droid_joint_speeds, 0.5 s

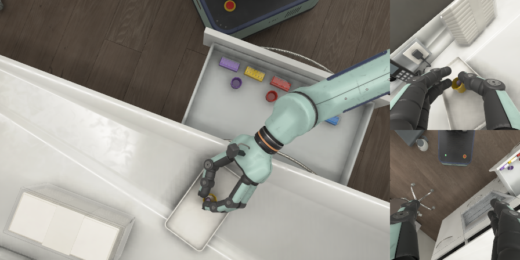R joints -35 31 0 83 -45 93 -77, 532 19 499, 0 0 -100, 0 100 0, 152, tips 0 -92 177, 15 90 178, -15 90 178. L joints 104 54 71 107 15 -23 -15, 568 745 287, 84 34 -42, 11 -88 -47, 13, tips 0 18 177, 15 -17 178, -15 -18 178. Torso joints 527. Camera 571 656 1218, -4 -7 -100, -91 41 1

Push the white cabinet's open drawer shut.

[0.00, 0.00, 0.00, 0.00, 0.00, 0.00, 0.00, 0.00, 0.000, 0.000, 0.000, 0.000, 0.000, 0.000, 0.000, 0.000, 0.000, 0.00, -0.01, 0.00, 0.00, 0.01, 0.01, 0.00, 0.92, 0.000, 0.000, 0.000, 0.000, 0.000, 0.000, 0.000, 0.000, 0.000, 0.000]
